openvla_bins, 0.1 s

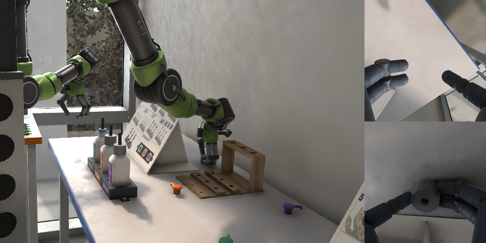R 85 146 1564, -11 92 37, 32 39 -86, 30, tips 0 -24 129, 12 23 131, -12 23 130. L -422 -17 1648, -5 98 20, -90 -13 41, 45, tips 0 32 130, 12 -31 131, -12 -31 131. Base. Camera 464, 5 -98 -20

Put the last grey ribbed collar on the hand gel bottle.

128 128 128 128 128 128 29 128 128 128 128 128 128 128 128 128 128 128 128 128 128 128 91 128 128 128 128 128 128 128 128 128 128 128 128
